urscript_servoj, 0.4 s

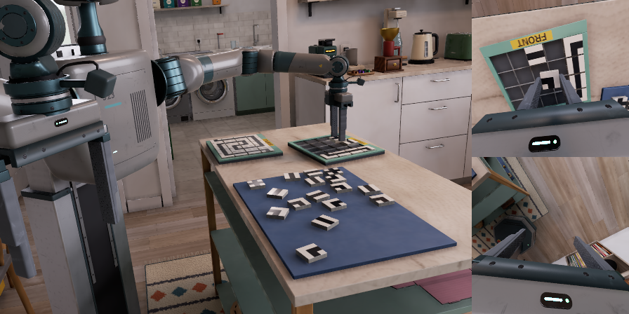R joints -7 114 17 123 -65 85 -143, 397 -449 260, 0 0 -100, 0 -100 0, 128. L joints 101 87 -108 78 -88 84 33, 437 751 64, 0 -1 -100, 68 -74 1, 47. Torso joints 658. Base. Camera 817 -776 509, -45 84 -31, 89 45 -7
servoj([-0.1222, 1.9882, 0.2921, 2.1442, -1.1345, 1.4806, -2.5033]) # right
rq_move(0) # right
servoj([1.7577, 1.5187, -1.8771, 1.3586, -1.5308, 1.4659, 0.5776]) # left
rq_move(162) # left
set_torso([0.658])
set_base([0.000, 0.000, 0.0000])

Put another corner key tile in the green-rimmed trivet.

servoj([1.7210, 1.5155, -1.8827, 1.2707, -1.5162, 1.4216, 0.5701]) # left
rq_move(181) # left
set_base([0.000, 0.000, 0.0002])
